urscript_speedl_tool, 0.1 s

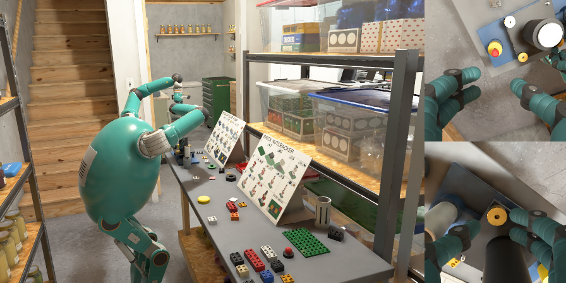R -235 581 1958, 0 100 1, -82 0 57, 30, tips 0 -24 146, 12 23 147, -12 23 146. L -232 416 2123, -1 100 0, -17 0 -98, 31, tips 0 25 145, 12 -23 147, -12 -23 147. Base. Camera 683, -1 27 96, 100 3 0

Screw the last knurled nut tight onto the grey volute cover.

speedl(in_tool([0.048, -0.157, -0.137, -0.02, -0.01, 0.25]), a=5) # right
rq_move(194) # right
set_thumb([0.000, 0.000, 0.000]) # right
set_index([0.000, 0.000, 0.000]) # right
set_middle([0.000, 0.000, 0.000]) # right
speedl(in_tool([0.185, 0.107, 0.062, -0.01, 0.01, 0.29]), a=5) # left
rq_move(191) # left
set_thumb([0.000, 0.000, 0.000]) # left
set_index([0.000, 0.000, 0.000]) # left
set_middle([0.000, 0.000, 0.000]) # left
set_base([0.000, 0.000, 0.00])
